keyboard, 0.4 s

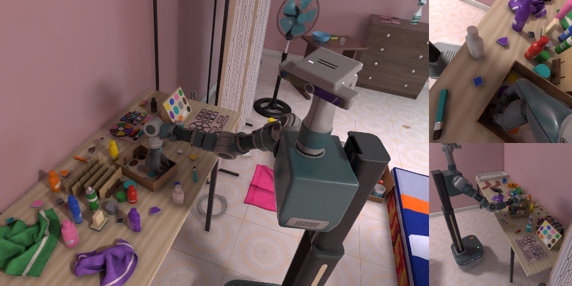R -137 967 1016, 41 87 27, -38 44 -82, 0, tips 15 28 125, 20 37 113, 6 44 74, -10 40 66, -22 39 59. Base. Camera 988, 5 61 79, 100 -9 0

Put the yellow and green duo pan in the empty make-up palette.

> f3 index 0 -1 -1
